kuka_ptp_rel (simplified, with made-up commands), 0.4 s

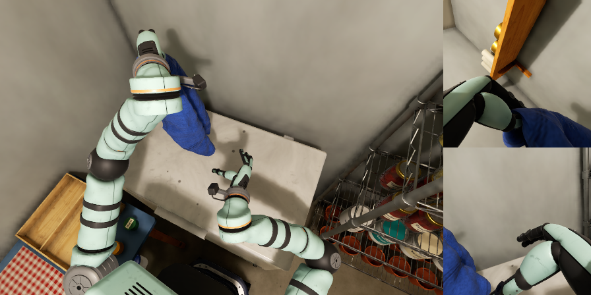R joints 85 32 -35 123 74 -124 173, 508 29 350, 43 77 -47, 87 -49 -1, 81, tips 13 -10 103, 18 89 104, 3 90 105. L joints 126 40 -41 65 69 -151 106, 581 227 622, 48 47 -74, -53 -52 -67, 0, tips 11 -30 105, 18 -41 105, 4 -42 106. Torso joints 196. Base. Camera 262 -119 966, 40 27 -88, 42 -90 -8

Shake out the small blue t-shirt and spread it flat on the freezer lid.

R: PTP_REL {A1 -2.06, A2 -17.32, A3 7.95, A4 -7.04, A5 -1.37, A6 -20.24, A7 -0.57}
L: PTP_REL {A1 2.68, A2 -5.34, A3 -2.43, A4 -10.32, A5 -3.47, A6 -5.38, A7 5.42}
L: GRIP(0.4)
